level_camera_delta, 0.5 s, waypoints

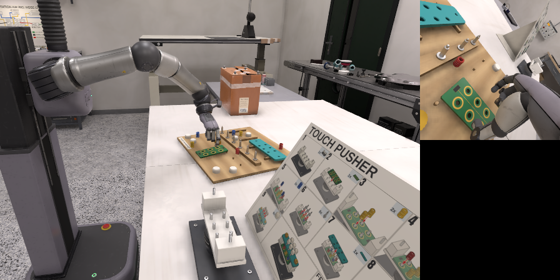R 16 423 960, 0 100 0, 40 0 -92, 38, tips 13 5 96, 13 74 97, 5 37 63, -9 34 56. Base. Camera 1220, 1 39 92, 100 -2 0

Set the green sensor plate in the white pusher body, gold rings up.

R498540500503500491501t500500500i500500500m500500500r500500500 B500500500
